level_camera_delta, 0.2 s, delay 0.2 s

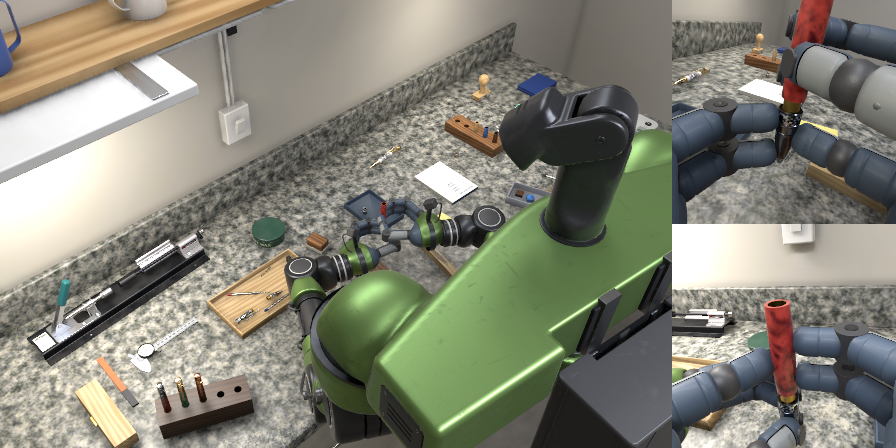R 91 1044 1113, -88 0 48, 48 0 88, 9, tips 0 -13 129, 12 13 130, -12 13 130. L 103 1088 1115, 54 -1 84, 84 -11 -54, 6, tips 0 12 129, 12 -11 130, -12 -10 130. Base. Camera 1206, 0 70 72, 100 1 0

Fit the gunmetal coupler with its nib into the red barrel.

R500500500500500500491t500504498i500496498m500496498 L500496500500500500494t500496498i500502499m500501500 B500500500
